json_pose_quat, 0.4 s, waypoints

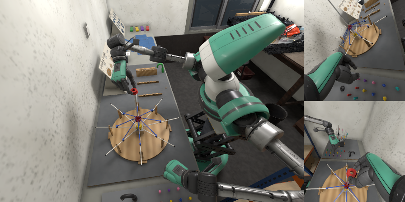R 524 18 384, -38 17 -91, 40 92 1, 16, tips 15 24 124, 15 64 126, 7 45 65, -10 43 57, -22 42 52. L 384 345 173, 0 0 -100, -56 83 0, 4, tips 15 -33 125, 15 -61 126, 7 -44 74, -10 -40 66, -21 -39 60. Base. Camera 494 516 826, -8 -68 -73, -99 14 -2
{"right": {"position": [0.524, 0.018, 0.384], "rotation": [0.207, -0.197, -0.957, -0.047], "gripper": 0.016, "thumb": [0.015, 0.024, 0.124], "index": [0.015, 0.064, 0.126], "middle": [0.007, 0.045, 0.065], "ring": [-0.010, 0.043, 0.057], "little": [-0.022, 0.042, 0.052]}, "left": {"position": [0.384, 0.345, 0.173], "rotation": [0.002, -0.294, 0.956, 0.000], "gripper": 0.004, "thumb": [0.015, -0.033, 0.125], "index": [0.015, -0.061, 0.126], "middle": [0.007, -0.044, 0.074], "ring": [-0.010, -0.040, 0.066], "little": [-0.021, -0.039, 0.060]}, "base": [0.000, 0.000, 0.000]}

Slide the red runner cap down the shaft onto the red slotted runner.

{"right": {"position": [0.523, 0.018, 0.372], "rotation": [0.209, -0.191, -0.958, -0.047], "gripper": 0.001, "thumb": [0.015, 0.031, 0.123], "index": [0.016, 0.057, 0.125], "ring": [-0.010, 0.043, 0.056], "little": [-0.021, 0.042, 0.052]}, "left": {"middle": [0.007, -0.044, 0.073], "little": [-0.021, -0.039, 0.059]}}
